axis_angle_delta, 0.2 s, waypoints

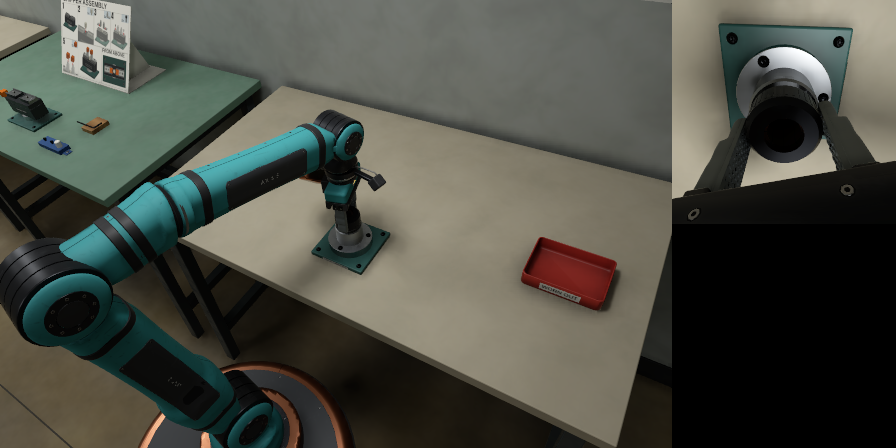R 480 -41 96, 0 0 -100, -94 -35 0, 57. Camera -106 -589 881, 50 50 -71, 62 -78 -11

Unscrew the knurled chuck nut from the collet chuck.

position: 0.0 0.0 0.0; rotation: 0.00 0.00 1.00 49.1; gripper: 4.8
